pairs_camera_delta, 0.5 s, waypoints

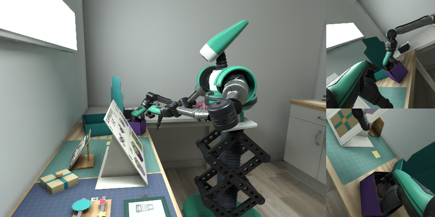R -169 120 1412, -9 96 26, -82 8 -56, 20, tips 16 23 124, 15 71 125, 6 45 63, -10 43 56, -22 42 51. L -66 70 1252, -42 71 56, 57 69 -44, 71, tips 15 12 123, 15 -105 124, 6 -44 74, -10 -40 66, -21 -39 59. Base. Camera 454, 2 -98 -20

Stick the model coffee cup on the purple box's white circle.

R: position x=+0 y=+6 z=+1 rotation rx=+0.2 ry=-0.1 rz=+0.7 grip=-15 thumb thumb_x=+1 thumb_y=+8 thumb_z=-1 index index_x=+0 index_y=-9 index_z=-2 middle middle_x=+0 middle_y=+0 middle_z=+0 ring ring_x=+0 ring_y=-1 ring_z=+0 little little_x=+1 little_y=+0 little_z=+1 | L: position x=+0 y=+0 z=+0 thumb thumb_x=+0 thumb_y=+0 thumb_z=+0 index index_x=+0 index_y=-1 index_z=+0 middle middle_x=+0 middle_y=+0 middle_z=+0 ring ring_x=+0 ring_y=+0 ring_z=+0 little little_x=+0 little_y=+0 little_z=+0 | base forward=+0 left=+0 turn_left=+0.0
